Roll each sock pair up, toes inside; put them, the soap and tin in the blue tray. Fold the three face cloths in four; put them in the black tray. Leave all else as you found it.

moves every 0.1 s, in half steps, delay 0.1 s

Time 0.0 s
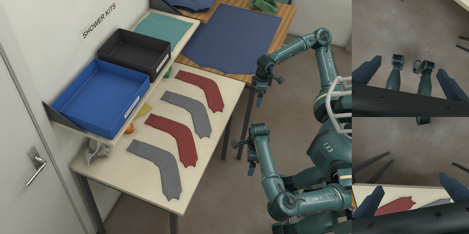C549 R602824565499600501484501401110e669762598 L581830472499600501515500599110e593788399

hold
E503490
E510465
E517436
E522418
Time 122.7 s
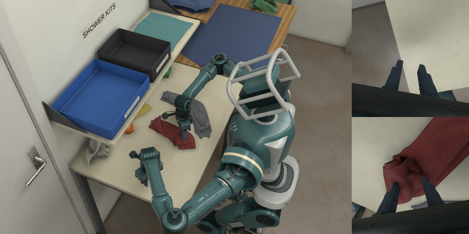C549 R510861534501600493474507596044e557799597 L472842457494600507576501565030e500785382

R500504500510500502500
hold
hold
hold
R500500504507500501500
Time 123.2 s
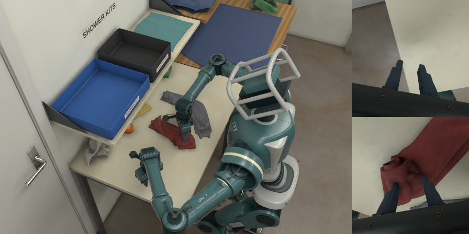C549 R510862534500600500474500597044e554797594 L472842457494600507576501565030e500785382

R499500507512500503500
R499498512518498505500
R499498516520498504500
R498500519515498504500
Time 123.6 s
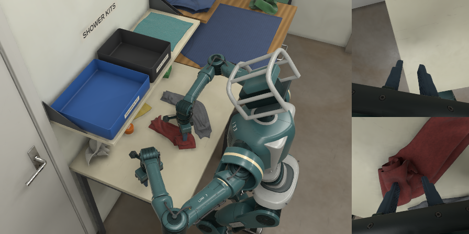C549 R510861535498600507474492596044e552796593 L472842457494600507576501565030e500785382

R496500520510498502500
R496500520505496502500
R495502518503496501500
R496502515503498501500
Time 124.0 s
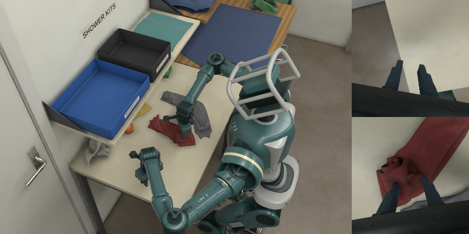C549 R509861539496599516472484595044e552794593 L472842457494600507576501565030e500785382

R497502512503498501500
hold
hold
hold
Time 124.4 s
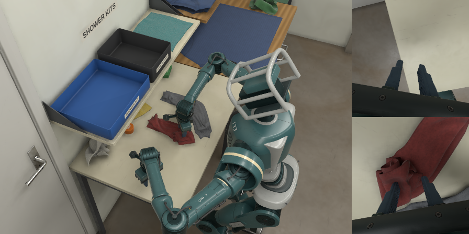C549 R509861542495598517471482594044e553794594 L472842457494600507576501565030e500785382

R499492498500500500508
R500482496
R501474493
R503470488503500501500
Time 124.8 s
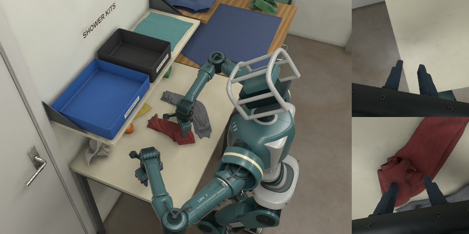C549 R509859541495598517471482594052e553793594 L472842457494600507576501565030e500785382

R503472479505500502500
R506480471508500503500
R505490473510500502500
R504494480
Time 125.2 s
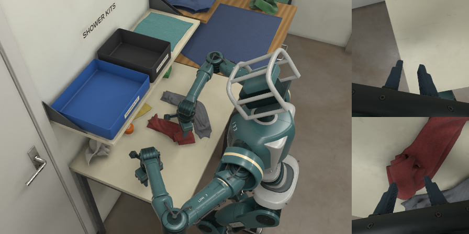C549 R510854536493598521471478593052e550790591 L472842457494600507576501565030e500785382

R502496490503502501500
hold
hold
hold
R502510495504502500514
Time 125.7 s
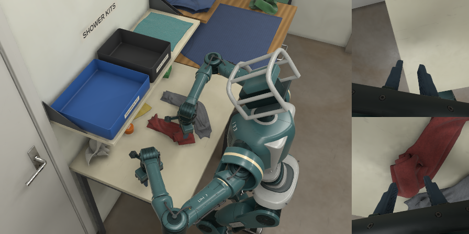C549 R510853534493597523472476593052e547790588 L472842457494600507576501565030e500785382

R504520489510504502500
R505534487514506502500
R506542489515506504500
R504540494
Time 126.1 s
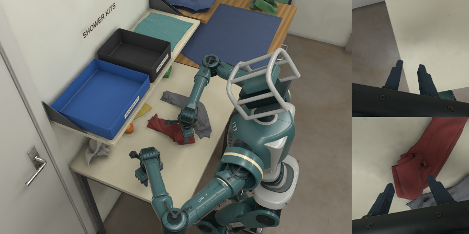C549 R511857533492595529474470592066e544791584 L472842457494600507576501565030e500785382

R500532500
R499518503
hold
hold
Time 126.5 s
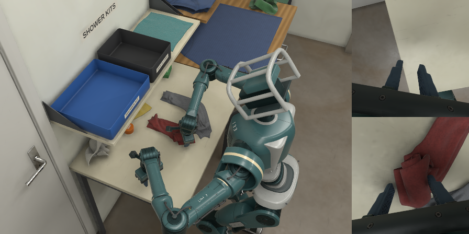C549 R511864532492594533476466591066e543795582 L472842457494600507576501565030e500785382

hold
R498500501500500500497
R499502503
hold
R499504503500500500497
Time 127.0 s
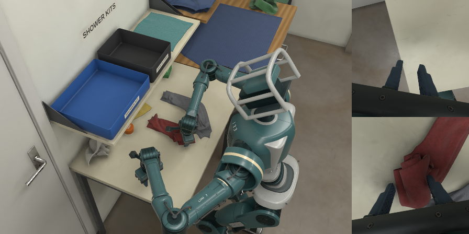C549 R511864532492594533476466591063e543795582 L472842457494600507576501565030e500785382

R499504503
R499504503500500500497
R500504504
R498506505502502499497
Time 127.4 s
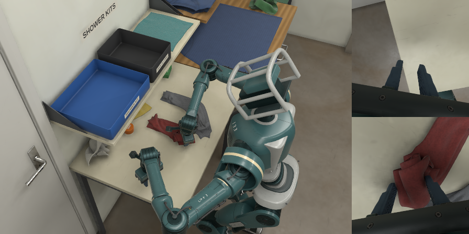C549 R511864532491594533476466591057e543795582 L473842457494600507576501565030e500785382

hold
R498506505500500500497
hold
R498506505503500501497
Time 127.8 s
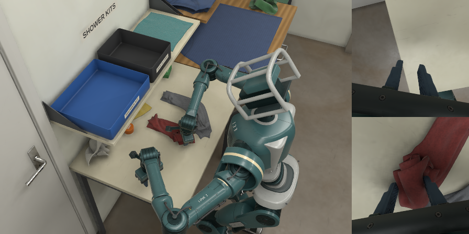C549 R511865533492594532476467591052e543795582 L473842457494600507576501565030e500785382

hold
R499504503503500501497
hold
R499504503502500499497
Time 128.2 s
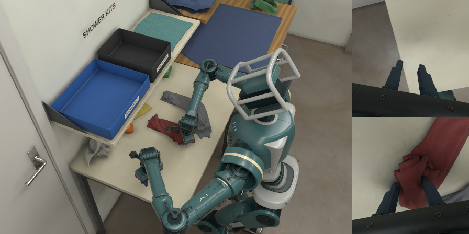C549 R511865533491594533476466591046e543795582 L473842457494600507576501565030e500785382

hold
R499502503500502500497
hold
R498502501503500501497
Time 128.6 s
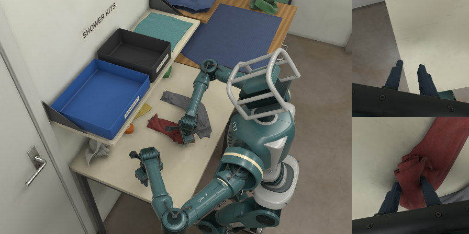C549 R511865533492594533477466591040e543796582 L473842457494600507576501565030e500785382

hold
R500502500500500500497
hold
R500500500500500500497
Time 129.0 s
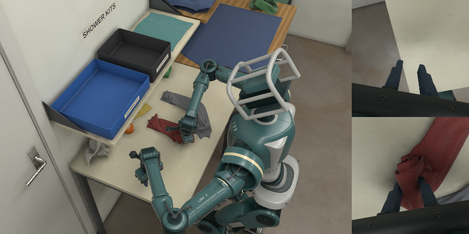C549 R510865533492594533477466591034e543796582 L472842457494600507576501565030e500785382

hold
R500500500500500500497
hold
R500500500500500500497
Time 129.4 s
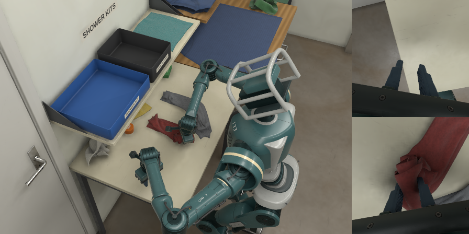C549 R510865533492594534477466591028e543796582 L472842457494600507576501565030e500785382

hold
R499500498500500500497
hold
R500500500500500500497
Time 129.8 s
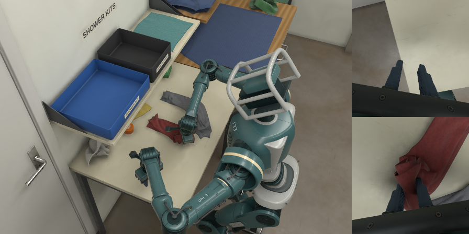C549 R510865533492594534477465591022e543796582 L472842457494600507576501565030e500785382

hold
R500502500500500500497
R500502500
R500502500500500500497
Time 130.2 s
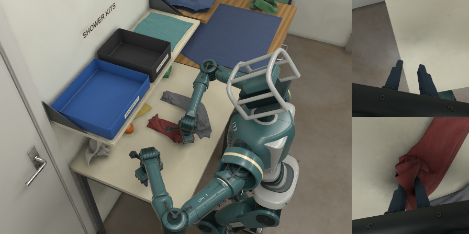C549 R510865533492594534477465591017e543795582 L472842457494600507576501565030e500785382

hold
R500500500500500500497
hold
R502502499
hold
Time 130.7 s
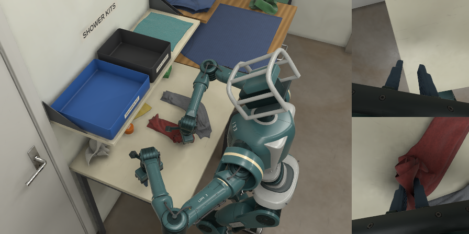C549 R510865533492594534477465591014e543795582 L472842457494600507576501565030e500785382

R500498496495502498500
R501492488488504497500
R503490472483510497500e500496500
R503490450481520498497e492506488
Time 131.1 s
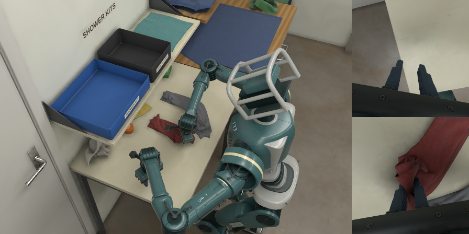C549 R511864532494596529478471593014e544796583 L472842457494600507576501565030e500785382

R502492433481528498500e483512473
R501496427483532497500e479518465
R499496428484534499500e480522463
R499498428485534500500 L500500500
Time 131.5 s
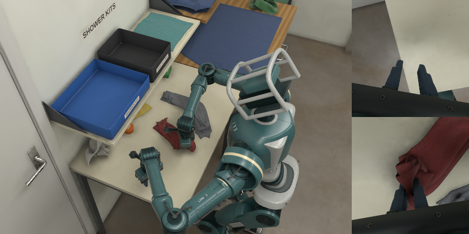C549 R511863520499598518495482598013e541798578 L472842457494600507576501565030e500785382

R498498428487534501500
R496500429487534501500
R495500438487532501500
R495500452490524502500
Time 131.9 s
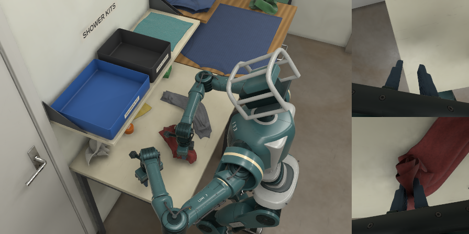C549 R511863502502600507523493597013e537802570 L472842457494600507576501565030e500785382

R495498471495516503500
R499500487
hold
hold
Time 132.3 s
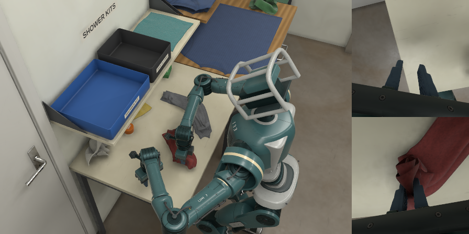C549 R510863497501600503532497595013e536804566 L473842457494600507576501565030e500785382

hold
R500498500492496502500
R501494502484494503500
R500490504477490507500
R500488504470488507500
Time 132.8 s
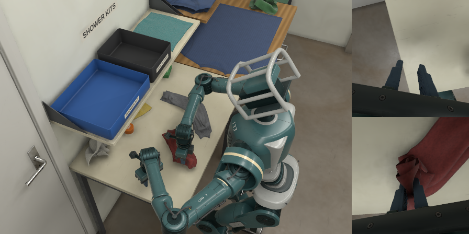C549 R510862497500600498530502595013e537804569 L472842457494600507576500565030e500785382

R501488506467486509500
R499488507467484509500
R499490507468484506500
R499492507467482504500
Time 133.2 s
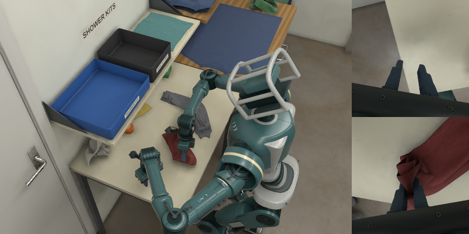C549 R510860499496597475519525595013e544808580 L473842457494600507576500565030e500785382

R497494508468480502500
R498496510470480501500
R497496512470480501500
R497496512470480501500
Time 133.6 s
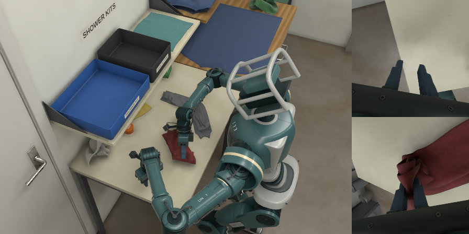C549 R510859500499588453505547588013e553814588 L472842457494600507576500565030e500785382

R497496512470478501500
R497498512470478501500
R496502515471478498500
R495504513471476496500
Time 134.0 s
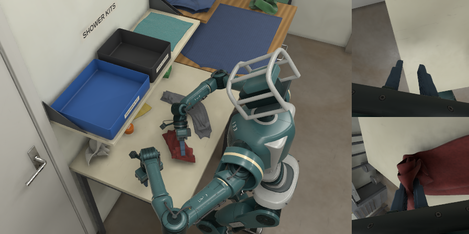C549 R509858503507577437494563577012e559820591 L473842457494600507576500565030e500785382

R495506513471476496500
R495508513473476495500
R497506512478480495500
R497504508485486496500
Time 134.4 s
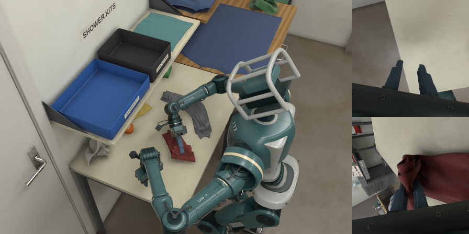C549 R508859506521562425484578560012e560825588 L472842457494600507576501565030e500785382

R497502504493492499500
hold
R500500500500500500500
hold
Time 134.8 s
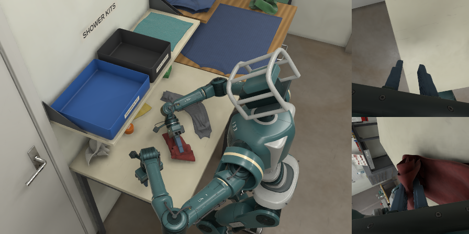C549 R508860507529554421481584551012e558827585 L472842457494600507576501565030e500785382

R501500502
R503502505500498500500
R502502510
R501500517500496500500
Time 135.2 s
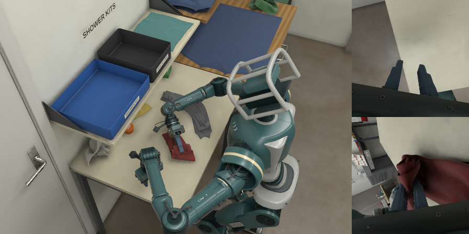C549 R508860507529554421481584551012e559827586 L472842457494600507576501565030e500785382

R501500522500494500500
R500500520500494500500
R500500515
R502500508500498500500
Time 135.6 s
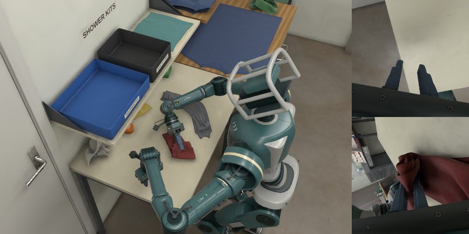C549 R508860512532554422479584550012e559826586 L472842457494600507576501565030e500785382

hold
hold
hold
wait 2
R501494497500500500534
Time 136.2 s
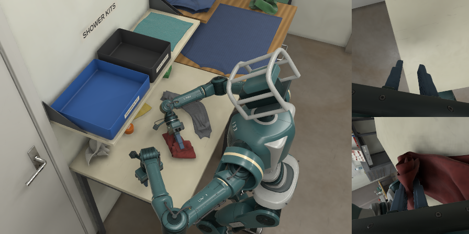C549 R509860513533554423479584550012e559826586 L473842457494600507576501565030e500785382

R504488494
R503486492
R503488492
R502492495
